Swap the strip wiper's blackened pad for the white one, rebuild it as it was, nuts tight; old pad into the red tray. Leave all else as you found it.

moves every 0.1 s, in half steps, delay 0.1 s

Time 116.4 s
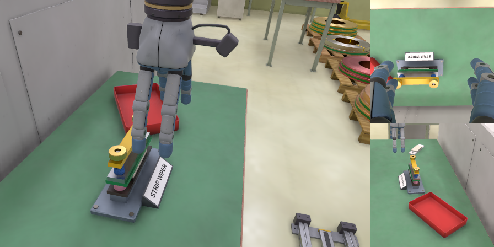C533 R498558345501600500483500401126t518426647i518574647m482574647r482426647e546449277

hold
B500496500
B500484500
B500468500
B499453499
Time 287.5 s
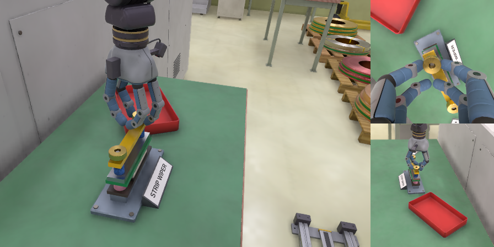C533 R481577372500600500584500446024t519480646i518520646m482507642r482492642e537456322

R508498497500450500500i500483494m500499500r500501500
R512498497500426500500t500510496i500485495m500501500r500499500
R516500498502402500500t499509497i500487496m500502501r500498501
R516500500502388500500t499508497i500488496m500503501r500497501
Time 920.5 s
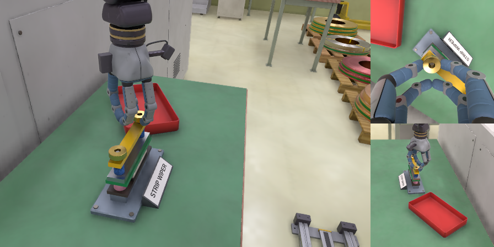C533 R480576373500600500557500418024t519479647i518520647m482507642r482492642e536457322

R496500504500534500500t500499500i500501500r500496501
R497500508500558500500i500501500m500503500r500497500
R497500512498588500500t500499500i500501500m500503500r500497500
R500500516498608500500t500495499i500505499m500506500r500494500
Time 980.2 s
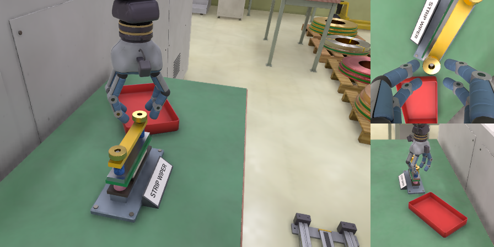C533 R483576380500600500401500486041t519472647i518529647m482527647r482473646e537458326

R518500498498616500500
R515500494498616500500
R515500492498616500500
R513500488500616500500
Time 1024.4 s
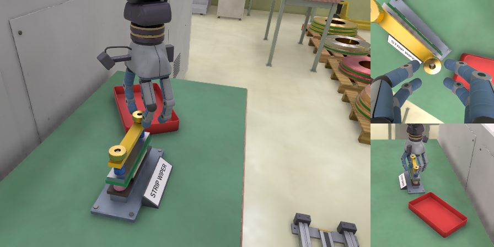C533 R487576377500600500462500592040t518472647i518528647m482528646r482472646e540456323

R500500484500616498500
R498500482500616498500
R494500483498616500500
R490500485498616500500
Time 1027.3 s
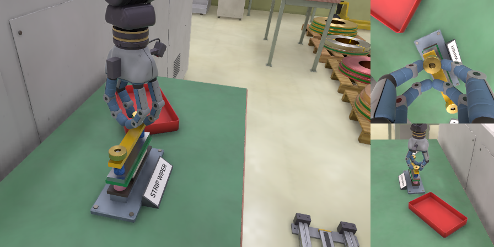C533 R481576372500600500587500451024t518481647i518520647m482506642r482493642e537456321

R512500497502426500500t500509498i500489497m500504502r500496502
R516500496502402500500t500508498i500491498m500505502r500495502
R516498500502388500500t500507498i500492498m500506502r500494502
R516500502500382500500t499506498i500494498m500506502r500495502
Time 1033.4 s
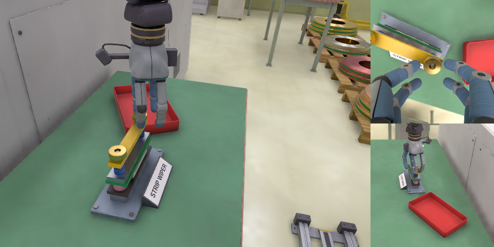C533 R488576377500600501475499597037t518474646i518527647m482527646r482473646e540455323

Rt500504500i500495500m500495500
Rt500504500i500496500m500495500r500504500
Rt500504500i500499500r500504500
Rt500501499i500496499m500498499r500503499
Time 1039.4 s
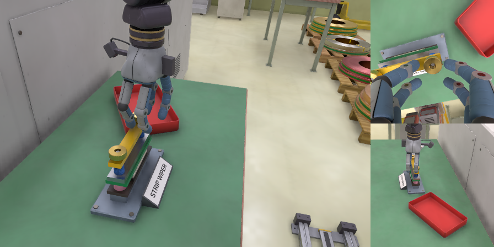C533 R487576373500600500558500581040t519472647i518528647m482528647r482472647e540455321

R487500489500616498500
R485500492500616500500
R483500494500616500500
R482500498498616500500
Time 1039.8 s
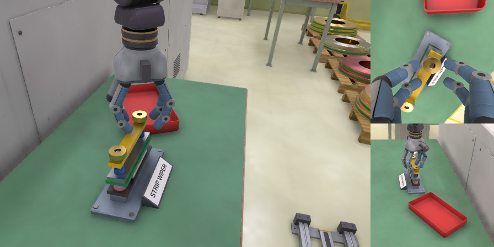C533 R484576371500600500599500514040t519472647i518528647m482528647r482472647e539455321

R482500502498616500500
R484500504498608500500
R490500503500570500500
R496500502500530500500
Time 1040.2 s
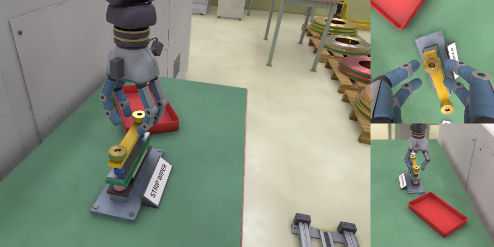C533 R481576372500600500585500447040t519472647i518528647m482528647r482472647e537456321

hold
hold
Rt500502500i500498500m500498500r500502500
Rt500506500i500495500m500494500r500505500
hold
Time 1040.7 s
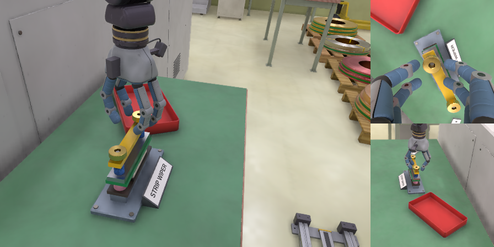C533 R481576372500600500583500444037t519474647i518526647m482526647r482474647e537456322

Rt500506500i500495500m500494500r500505500
Rt500506500i500495500m500494500r500505500
Ri500495500r500505500
Rt500504498i500495498m500495498r500504498
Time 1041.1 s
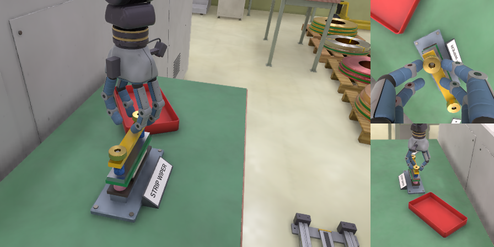C533 R481576372500600500583500445027t519479647i518522647m482519647r482480647e537456322

Rt500508497i500489496m500491496r500509497
R500502500500498500500t500511495i500485494m500487494r500513495
R502500500500490500500i500485495
R504500498500478500500t500513496i500483494m500491497r500509497
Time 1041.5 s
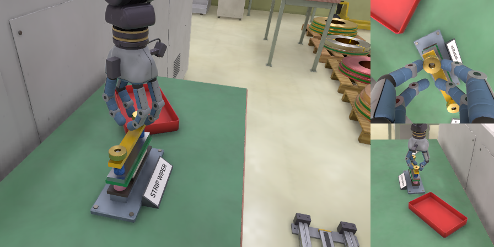C533 R481576372500600500585500447024t519480646i518520646m482508642r482491642e537456322

R506500497500460500500
R510500497502440500500
R514498498502414500500m500498500r500502500
R516498498500394500500t499510496i500486495m500500501r500500501
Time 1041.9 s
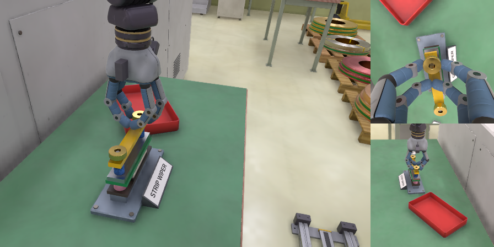C533 R483576371500600500599500484024t519480647i518520646m482506642r482493642e538455321

R516500502500384500500t499509497i500488497m500502501r500498501
R516500502500380500500t499508498i500491498m500504502r500496501
R515500508502380500500t499505498i500493498m500506502r500494501
R513500511502380500500
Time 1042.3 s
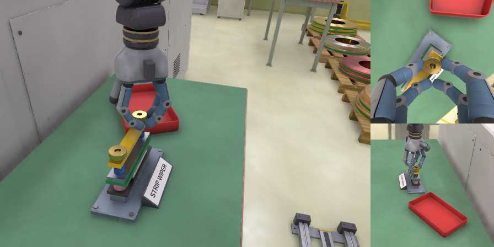C533 R486576372500600500579500561025t519481647i518521647m482509644r482489644e539455321

R510500515500382502500t499503499i501494498m500505501r500495501
R508500517500382500500t500505498i501491497m500501500r500499500
R504500518500382500500t500507498i501487496m500497499r500504499
R500498518502380500500t500509497i501486496m500494498r500506498
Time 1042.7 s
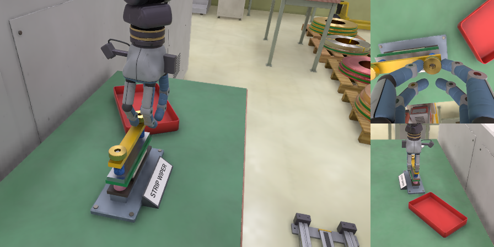C533 R487576375500600500509500600025t519480646i518521646m482512644r482486644e540455323

R498500516502380500500t499508498i501488496m500496499r500504499
R494500517502382500500t499507498i501490497m500499500r500500501
R492500515500382500500t499506498i501491497m500503501r500497501
R489500513500382500500i501492498
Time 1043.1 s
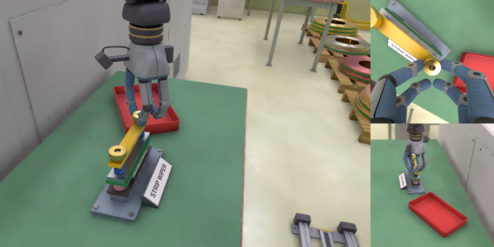C533 R486576378500600501440500580024t519480647i518520646m482509643r482489644e539456324

R485500508500380500500t500505498i501494498m500504501r500496501
R483500506502380500500i501493498r500498501
R482500504502380502500i501493498
R482500500500382502500i501492498
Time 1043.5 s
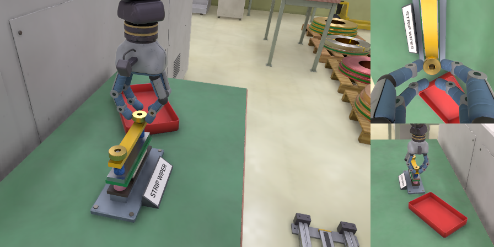C533 R483576380500600500400500500025t519480647i518520646m482513644r482486645e537458325

R482498498500382500500t499507498i501491497m500498499r500503499
R483500492502382500500t499507498i501492498m500499500r500501499
R485498490502382502500i501492498m500498500r500502499
R486500485502382500500t499509497i501490497m500497499r500502499
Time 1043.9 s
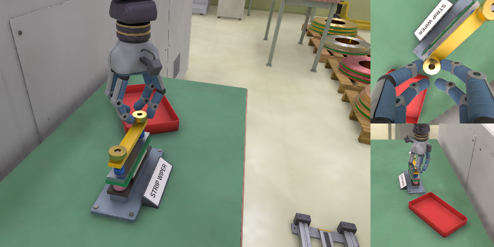C533 R480576379500600500425500434025t519479647i518520646m482512644r482487644e536458326

R490500483502380500500t499507498i501492498m500499500r500499500
R494500483500380500500t499508498i501491498r500501500
R500500482500382500500t499509497i501490497m500499499r500502499
R500500482500386500500t499508497i501492497m500501500r500500501
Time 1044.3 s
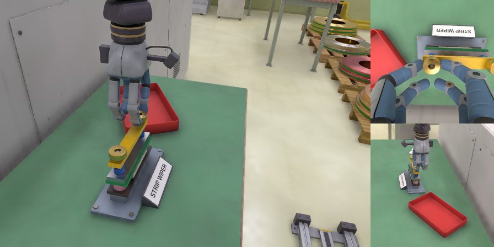C533 R479576376500600500498500400025t519479647i518520647m482511644r482488644e535458324

R502500484500404500500t500506498i501494498m500503501r500497501
R503500490500428500500i501494498m500503501r500497501
R503500494500460502500i501494498
Ri501493498
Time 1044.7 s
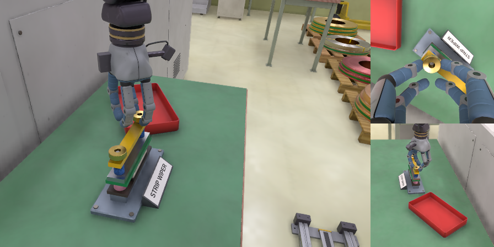C533 R479576373500600500556500417025t519479647i518520647m482512644r482486645e536457323

R502500500500498500500i501493498m500499500r500501500
Rt499508497i501491497m500497499r500503499
Ri501491497
Rt500506498i501493498m500499499r500501499
R500500500500506500500t500502499i500498499m500501500r500499500
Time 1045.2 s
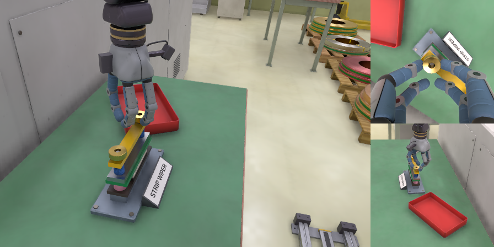C533 R480576373500600500558500419025t518479647i518520646m482511644r482488644e536457322

R498498502500514500500t501500500i500501500m500502501r500498501
R498500504500528500500t500499500m500503501r500497501
R497500506500546500500t500499500i500501500
R497500510500574500500t500499500i500501500m500503500r500497500
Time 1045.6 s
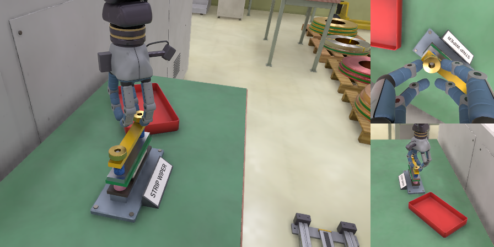C533 R479576374500600500546500411028t519478647i518521646m482512644r482486644e536457323

R498500514498598500500t500497500i500503500m500504500r500496500
R500500516498612500500t500493500i500507500m500510501r500490501
R502500518498614500500t500494500i500506500m500512502r500489502
R506500517500616498500t500497500i500504500m500510502
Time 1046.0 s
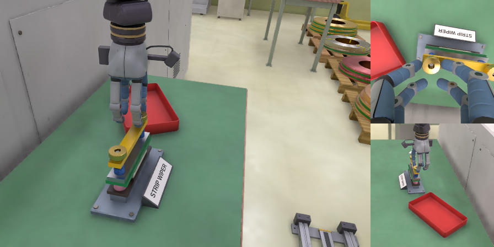C533 R479576377500600500480500402037t519473647i518526646m482519645r482480645e535458324

R510500515500616498500m500507501r500494501
R512500513500616500500
R513500511498614500500t500501500
R515502506498614500500
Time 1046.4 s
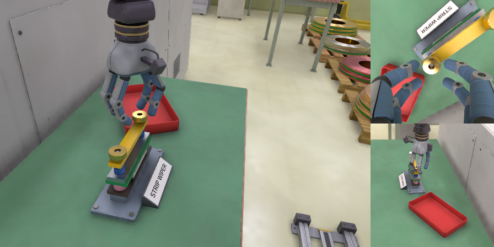C533 R481576379500600500421500439041t519471647i518528646m482527646r482473646e536458325

R516502502500616500500
R518500500500616500500
R518500498498616500500
R517500494498616500500
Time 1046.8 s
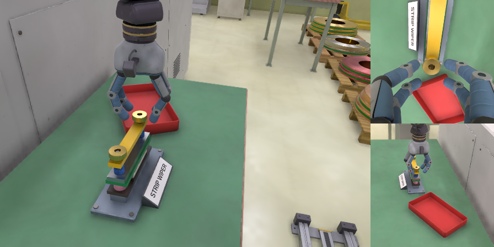C533 R484576380500600500403500525040t519472647i518528646m482528646r482472646e538457325

R515500490500614500500
R511498487500614498500
R508500485498608500500
R505502489498572500500
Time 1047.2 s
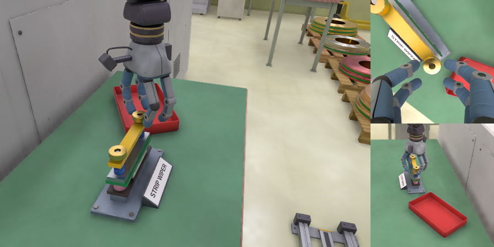C533 R487576378500600500451500587040t519472647i518528646m482528646r482472646e540456324

hold
R500500500
hold
Rt500503499i500498500m500499500r500501500
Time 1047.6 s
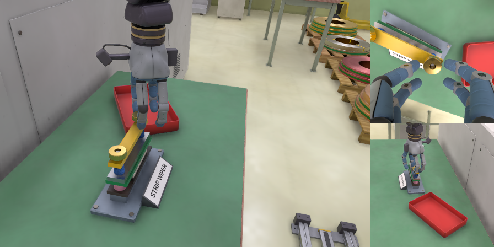C533 R488576377500600500471500596040t519472647i518528646m482528646r482472646e540456323

Rt500506499i500495500m500495500r500505500
Rt500505500i500492500m500492500
Rt500504500i500495500m500496500
Rt500504500i500495500m500496500r500504500
Rt500505500i500501500m500496500r500504500
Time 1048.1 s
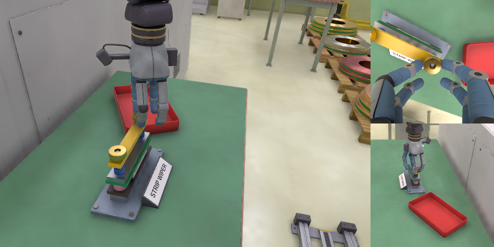C533 R488576377500600500470500596028t519478646i518523647m482522646r482477646e540456323

Ri500501500r500504500
Rt500502499i500494498m500497499r500503499
Rt500505498i500486496m500492497r500508497
Rt500510496i500481494m500487495r500514495
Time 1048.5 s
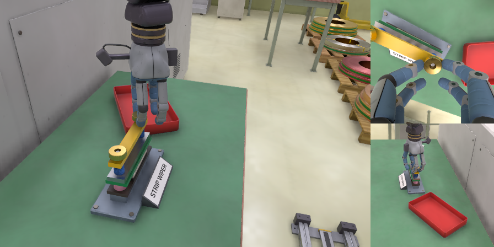C533 R488576377500600500470500596026t519480646i518522646m482517645r482482645e540456323

Rt500511496i500483494m500488495
R500500502500490500500t500513496i500482494m500491497r500510497
R498500502500478500500r500504499
R497498506500458500500
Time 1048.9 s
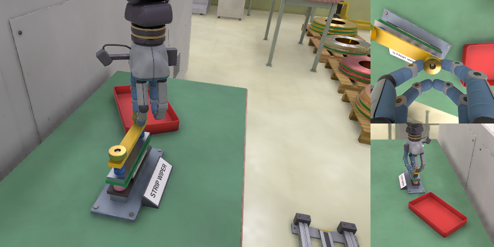C533 R487576377500600500464500593024t519481646i518521646m482507642r482493642e540456324

R495498509502438500500t499509497i500486496m500501501r500499501
R493500511502414500500t499508497r500498501
R489500511502394500500t499508497i500489497m500503501r500497501
R485500510500384500500t499506498i500491497m500504501r500496501
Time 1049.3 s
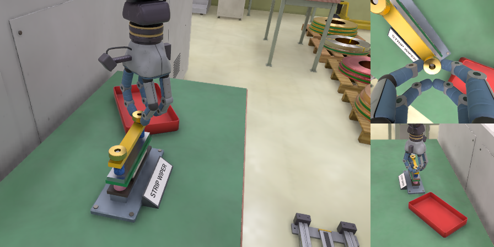C533 R486576379500600500420500560024t519481647i518521647m482508643r482492643e539457325

R483500508500380500500t499505498i500492498m500505502r500495501
R483500506500380502500r500496501
R482500500502380502500t500507497i500491497m500501500r500499500
R482498498502380502500t500511496i500487496m500495498r500505498
